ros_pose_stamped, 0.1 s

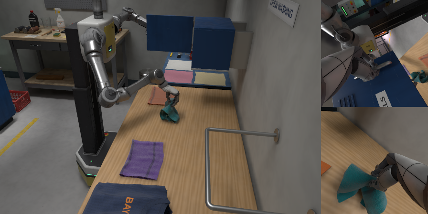R 602 -229 910, 0 0 -100, 100 0 0, 4, tips 16 33 135, 25 52 135, 10 56 138, -11 52 132. L 381 294 1206, 40 -88 -25, 91 42 0, 0, tips 18 -46 133, 25 -53 135, 6 -49 133, -12 -51 131. Base. Camera 724 -1695 1749, -12 85 -51, 99 14 1
right_pose: {position: {x: 0.6024, y: -0.2288, z: 0.9105}, orientation: {x: 0.707, y: 0.707, z: 0.001, w: 0.001}}
right_gripper: {position: 0.0044}
right_thumb: {thumb_x: 0.0157, thumb_y: 0.0335, thumb_z: 0.1350}
right_index: {index_x: 0.0254, index_y: 0.0522, index_z: 0.1350}
right_middle: {middle_x: 0.0099, middle_y: 0.0559, middle_z: 0.1376}
right_ring: {ring_x: -0.0115, ring_y: 0.0521, ring_z: 0.1318}
left_pose: {position: {x: 0.3807, y: 0.2941, z: 1.2063}, orientation: {x: 0.428, y: 0.666, z: -0.329, w: 0.514}}
left_gripper: {position: 0.0000}
left_thumb: {thumb_x: 0.0179, thumb_y: -0.0459, thumb_z: 0.1331}
left_index: {index_x: 0.0250, index_y: -0.0535, index_z: 0.1352}
left_middle: {middle_x: 0.0062, middle_y: -0.0492, middle_z: 0.1329}
left_ring: {ring_x: -0.0115, ring_y: -0.0509, ring_z: 0.1311}
base: {forward: 0.0000, left: 0.0000, turn_left: 0.000}

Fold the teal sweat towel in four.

right_pose: {position: {x: 0.6053, y: -0.2294, z: 0.9238}, orientation: {x: 0.708, y: 0.705, z: 0.019, w: 0.021}}
right_gripper: {position: 0.0005}
right_thumb: {thumb_x: 0.0206, thumb_y: 0.0719, thumb_z: 0.1181}
right_index: {index_x: 0.0193, index_y: 0.0333, index_z: 0.1251}
right_middle: {middle_x: 0.0058, middle_y: 0.0412, middle_z: 0.1297}
right_ring: {ring_x: -0.0114, ring_y: 0.0515, ring_z: 0.1316}
left_pose: {position: {x: 0.3788, y: 0.2952, z: 1.2061}, orientation: {x: 0.427, y: 0.667, z: -0.328, w: 0.515}}
left_gripper: {position: 0.0004}
left_thumb: {thumb_x: 0.0328, thumb_y: -0.0784, thumb_z: 0.1153}
left_index: {index_x: 0.0188, index_y: -0.0305, index_z: 0.1230}
left_middle: {middle_x: 0.0059, middle_y: -0.0449, middle_z: 0.1303}
base: {forward: 0.0002, left: 0.0000, turn_left: 0.000}
